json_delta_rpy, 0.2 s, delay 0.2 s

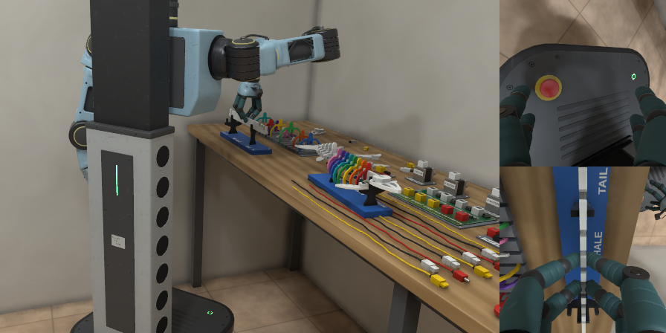R 437 -72 860, 8 12 -99, -77 64 2, 0, tips 18 -8 131, 19 9 131, -19 9 131, -19 -8 131. L 126 108 345, 19 -50 -85, -5 -87 50, 112, tips 19 66 131, 19 -66 131, -19 -66 131, -19 66 131. Base. Camera -1116 -833 1173, 87 41 -27, 44 -90 5

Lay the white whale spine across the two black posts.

{}
